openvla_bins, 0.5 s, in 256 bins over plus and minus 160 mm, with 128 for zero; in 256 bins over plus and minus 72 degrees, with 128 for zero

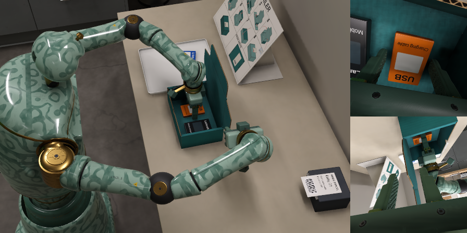R 191 42 1579, -18 -22 96, -98 14 -15, 36. L 66 -31 1889, 1 61 79, -22 -77 60, 69. Base. Camera 1483, -2 -62 -79

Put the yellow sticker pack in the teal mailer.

128 128 128 128 128 128 84 126 79 74 128 138 141 168 128 128 128
